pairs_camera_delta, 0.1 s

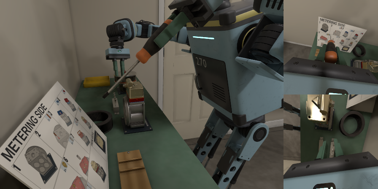R -110 -103 894, 9 99 6, -85 10 -51, 22. L 35 -113 370, -70 71 10, -21 -33 92, 29. Base. Camera 1276, -3 -94 -35

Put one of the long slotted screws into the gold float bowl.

R: position x=-24 y=+28 z=+37 rotation rx=+8.8 ry=-7.1 rz=+0.6 | L: position x=+0 y=+0 z=+0 rotation rx=+0.0 ry=+0.0 rz=+0.1 grip=-18 | base forward=+0 left=+0 turn_left=+0.0
